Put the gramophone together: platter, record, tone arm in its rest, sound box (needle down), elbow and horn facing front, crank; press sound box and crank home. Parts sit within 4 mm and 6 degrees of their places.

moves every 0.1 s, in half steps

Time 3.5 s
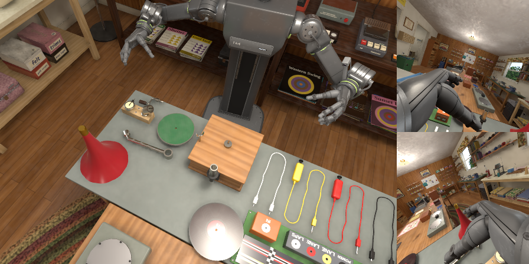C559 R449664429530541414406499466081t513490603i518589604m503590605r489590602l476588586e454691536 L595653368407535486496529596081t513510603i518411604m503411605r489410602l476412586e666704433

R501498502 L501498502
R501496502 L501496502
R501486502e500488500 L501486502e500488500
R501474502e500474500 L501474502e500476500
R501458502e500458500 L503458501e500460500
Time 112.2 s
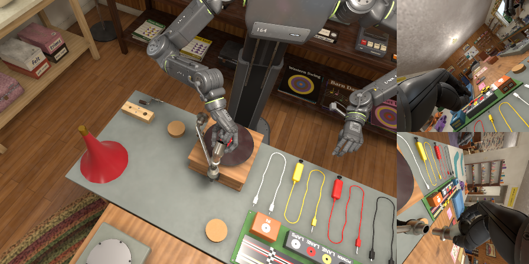C559 R522670341474574438589493454028t511518604i520557604m506560605r492536547l482535543e472661436 L625691348473579445534561571000t513464602i521459605m505460605r492465551l482466546e700628417

hold
R501516504495502498500
R502534506492506496500
R503542508492506496500
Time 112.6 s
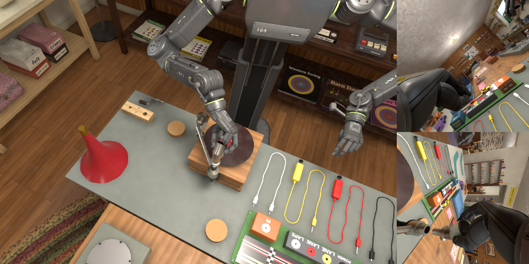C559 R522672341474573437588492454028t511518604i520557604m506560605r492536547l482535543e472662437 L625691348473579445534561571000t513464602i521459605m505460605r492465551l482466546e700628417

R502538506495506498500t504528491
R501530504
R501524502
R501524504
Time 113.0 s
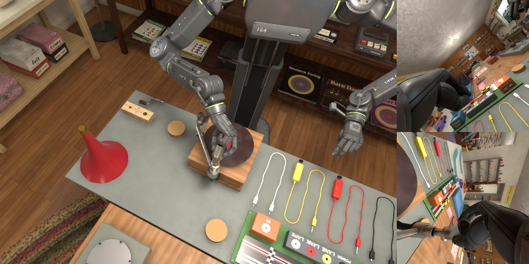C559 R523677342473572436587489452028t512518604i520557604m506559605r492536547l482535543e474665440 L625691348473579445534561571000t513464602i521459605m505460605r492465551l482466546e700628417

R499532503
R497540499
R497540497t504528490i498491498
R497528499t502525490i499492498m499484495
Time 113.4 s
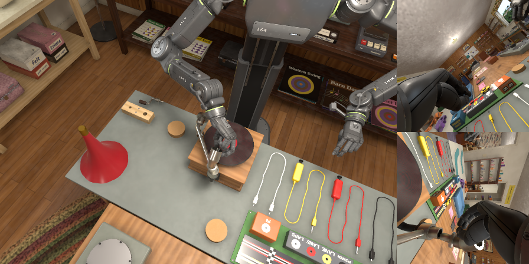C559 R523683342473572436587490452000t514539599i519547602m505547600r492536547l482535543e474667441 L625691347473579445534561571000t513464602i521459605m505460605r492465551l482466546e700629417

Rt501510496i499493499m499494499r499501500
Rt498485507i501506503m500507505r500498508l501498507 L500498506
Rt498489507i501502503m500503505
Rt499492505i501500502
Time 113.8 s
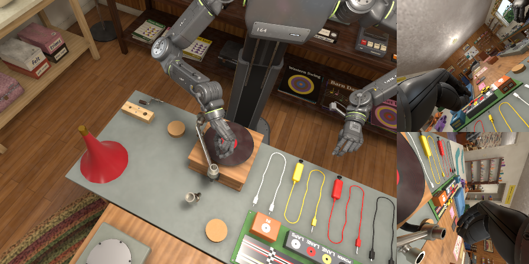C559 R523684342473572436587490452005t513533603i519551605m505549604r492534553l482533548e475667442 L625691348473579445534561571000t513464602i521459605m505460605r492465551l482466546e700628417

Rt500501501i501496500m500498501
Rt500505500i500494500m500495500
Rt500505500i500494500m500495500
Rt500504500i500495500m500495500
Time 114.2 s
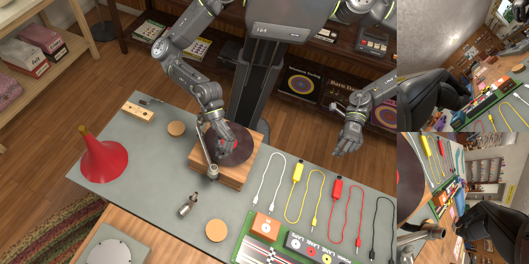C559 R523684342473572436587490452000t513535604i520545606m505544605r492534555l482533550e475667442 L625691348473579445534561571000t513464602i521459605m505460605r492465551l482466546e700629417

Rt501510497i499494498m500495498l500500499
Rt502521490i497489495m499490494r500500498l500500498
Rt502521490i497489495m499490494
Rt501511496i498494498m500495498r500500497l501500498
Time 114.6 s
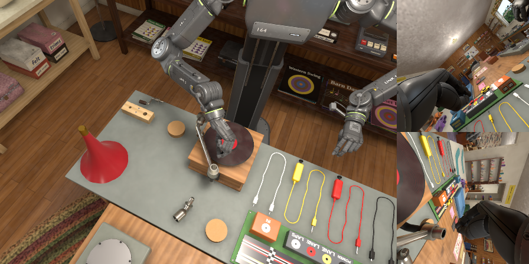C559 R523684342473572436587490452000t512540603i520542605m503541604r492534554l482533548e475667442 L625691348473579445534561571000t513464602i521459605m505460605r492465551l482466546e700629417

Rt501500500i499498499m502500500l501500498
Rt500499500i499499499r500500498
Ri500498499r500500498l500500498
Rm499500500r500501498
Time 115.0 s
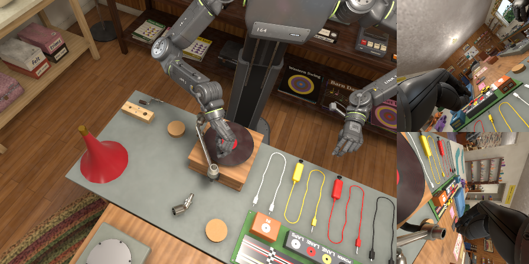C559 R523684342473572436587490452000t513538603i520544605m505542604r492533551l483533546e475667442 L625691348473579445534561571000t513464602i521459605m505460605r492465551l482466546e700629417

Rm499500500l500501499
Rr499501500
hold
Rt500501499l500500501
